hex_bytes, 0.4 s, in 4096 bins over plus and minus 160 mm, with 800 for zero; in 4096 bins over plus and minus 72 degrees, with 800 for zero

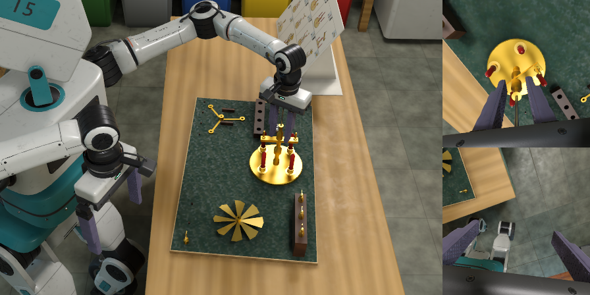R -187 939 696, 0 100 0, -47 0 -88, 128. L 188 1133 1144, 0 100 0, -86 0 51, 34. Base. Camera 2137, 2 72 69, 100 -2 0

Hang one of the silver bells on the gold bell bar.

8008008008008008000007368615A28237FA693A2B800800800
